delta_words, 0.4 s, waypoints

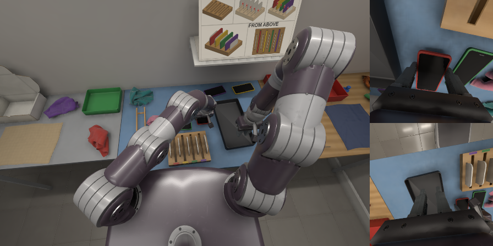R 268 691 340, 0 100 1, -99 0 -12, 25. L 102 837 519, -3 96 26, -99 0 -12, 70. Base. Head -3 60. Camera 1673, 0 87 49, 100 0 0

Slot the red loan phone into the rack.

R right 0 cw 1 L left 17 up 45 near 6 tipaway 1 close 15 B500500500 E500499
